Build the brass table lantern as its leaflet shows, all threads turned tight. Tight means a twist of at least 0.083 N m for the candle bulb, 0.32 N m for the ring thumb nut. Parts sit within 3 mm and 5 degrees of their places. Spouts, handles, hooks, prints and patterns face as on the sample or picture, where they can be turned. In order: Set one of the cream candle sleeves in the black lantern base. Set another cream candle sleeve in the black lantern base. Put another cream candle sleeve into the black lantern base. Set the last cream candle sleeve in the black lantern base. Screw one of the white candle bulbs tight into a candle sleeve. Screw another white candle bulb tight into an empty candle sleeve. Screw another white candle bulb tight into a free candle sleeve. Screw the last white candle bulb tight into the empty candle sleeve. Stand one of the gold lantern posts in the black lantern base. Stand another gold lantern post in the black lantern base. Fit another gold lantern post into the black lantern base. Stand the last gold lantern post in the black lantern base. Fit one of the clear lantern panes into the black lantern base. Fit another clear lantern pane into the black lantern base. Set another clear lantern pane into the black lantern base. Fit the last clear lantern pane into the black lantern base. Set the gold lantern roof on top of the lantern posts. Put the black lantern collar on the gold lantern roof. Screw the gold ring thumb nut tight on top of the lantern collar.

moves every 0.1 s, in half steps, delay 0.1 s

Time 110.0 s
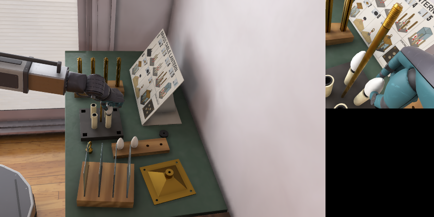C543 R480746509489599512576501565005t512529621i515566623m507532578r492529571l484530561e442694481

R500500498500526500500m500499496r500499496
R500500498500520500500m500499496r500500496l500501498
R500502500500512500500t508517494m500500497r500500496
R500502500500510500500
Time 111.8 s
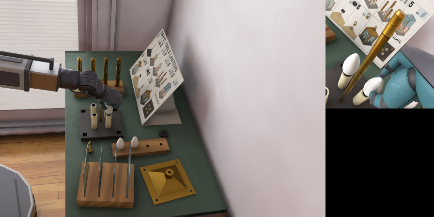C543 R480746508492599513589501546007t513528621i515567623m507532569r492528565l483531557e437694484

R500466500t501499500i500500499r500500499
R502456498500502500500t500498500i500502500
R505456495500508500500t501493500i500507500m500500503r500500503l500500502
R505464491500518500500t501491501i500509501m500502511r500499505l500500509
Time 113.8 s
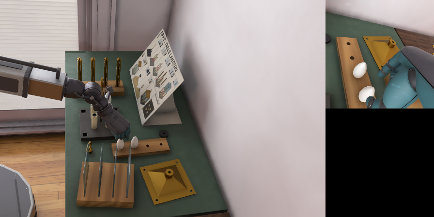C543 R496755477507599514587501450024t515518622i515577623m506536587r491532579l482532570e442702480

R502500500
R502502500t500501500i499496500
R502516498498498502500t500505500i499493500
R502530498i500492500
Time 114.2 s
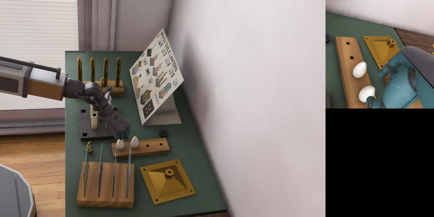C543 R496757477507599513587501450021t515519622i515573623m506536587r491532579l482532570e442703480

R502540498t500504500i501491499
R502542498t500504500i501492499
R500534498t500504500i500495499
R500522500t500504500i500499500
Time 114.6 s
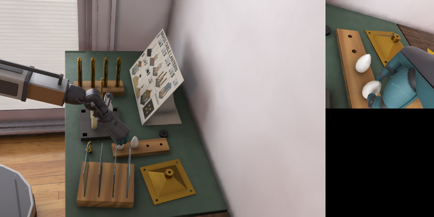C543 R496765477506599513587501451011t515524622i516563622m506536587r491532579l482532570e442710480

Rt500501500i499505501
Rt500504499i500499500m500500499r500499498
R502502500t501509498i501493499m500498496r500499496l501499497
Rt501513496i502487497l502499496
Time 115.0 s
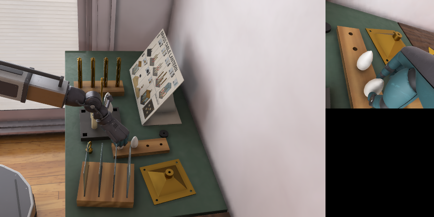C543 R496766477506599513587501450009t515527622i515566623m506536585r491531577l482532569e442711480

Rm501498496r500499496
Rt501513497m501498496r500499496l502500496
R500498500i502488498m500498496r500499496l501499496
R500482500m500499496r500499496l501499496
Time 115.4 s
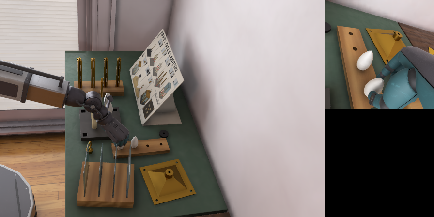C543 R496766477506599513587501450006t515528622i515566623m507533580r492530573l483531564e442711480

R500464502500502500500m500499496r500499496l501499496
R493454507500506500500m500499496r500499496
R482446513500514500500t501513496m500499496r500499496l500500498
R464438527500526502500m500499496r500499496l500501498
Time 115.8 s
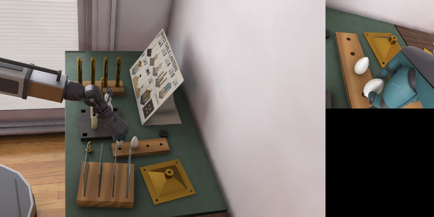C543 R494757478507599513584501446006t515527622i516564623m507532575r492529569l484530559e440702483

R447430542499538504500
R434428550501546504500i501489498m500500497r500500496l500501499
R429432556501548504500
R426442563499548504500
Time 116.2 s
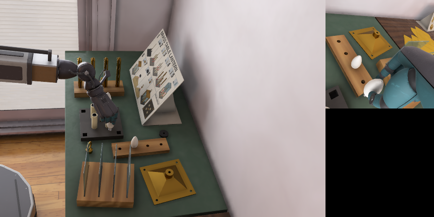C543 R480741489509599511562503422006t515527622i516564623m507532572r492528565l483531557e431689498

R424452571497548504500m500501498r500501498
R429466578498544502500
R439480580498540500500
R458496575498534500500
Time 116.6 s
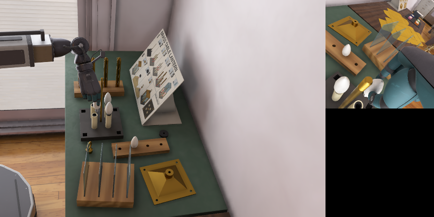C543 R464732505513599505532501405006t515527622i516564623m507533570r492529564l483531557e422683518

R478512567498528500500
R493526560500522500500
R500536551500516502500
R503536531500510502500
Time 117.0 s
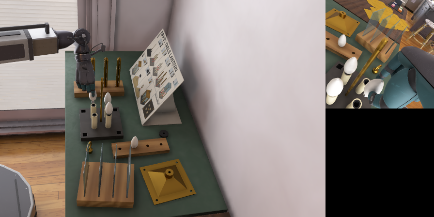C543 R461737518514599501515499401006t515527622i516564623m507533570r492529564l483531557e424687532

R502530510
R502518500
hold
hold
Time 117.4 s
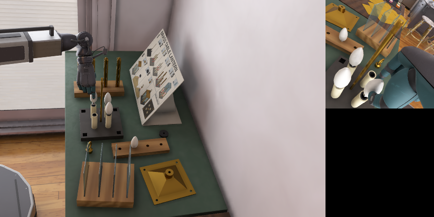C543 R461741520514599501514499401006t515527622i516564623m507533570r492529564l483531557e425690534

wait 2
R502502500
R502504500
R502504500
R502504500
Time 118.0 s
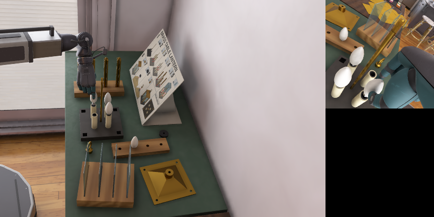C543 R461742520514599501514499401006t515527622i516564623m507533570r492529564l483531557e425691534

R500504502
R500504500
R502506500
R502506500
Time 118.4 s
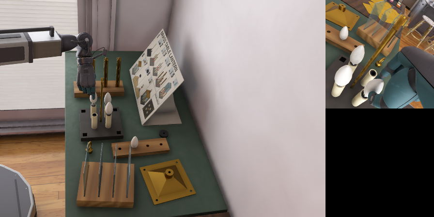C543 R461743520514599501514499401006t515527622i516564623m507533570r492529564l483531557e425692534

R502508498
R502506498t502514496i501490498l501500500
hold
R502500500
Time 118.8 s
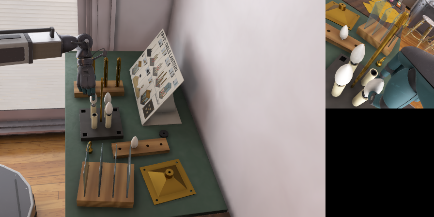C543 R461744520514599501514499401006t515528622i515565623m507533570r492529564l483531557e425692534

hold
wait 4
R502502500502516500500
R502504500502536498500
R502504502500560500500
